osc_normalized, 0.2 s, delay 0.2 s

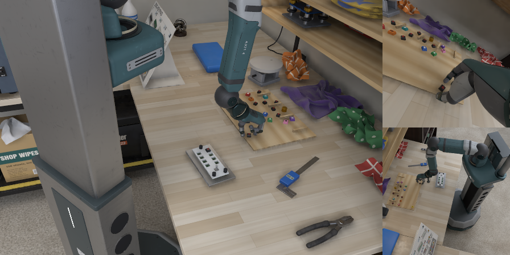R 471 -189 25, 15 16 -98, 72 -70 0, 18, tips 15 24 125, 15 70 125, 6 43 74. Base. Camera -430 -616 761, 64 49 -59, 62 -79 2

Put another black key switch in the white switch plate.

[0.000, 0.000, 0.000, 0.000, 0.000, 0.000, 0.89, 0.001, 0.021, 0.000, 0.002, -0.025, 0.001, 0.000, 0.000, 0.000, 0.000, 0.000, 0.000]
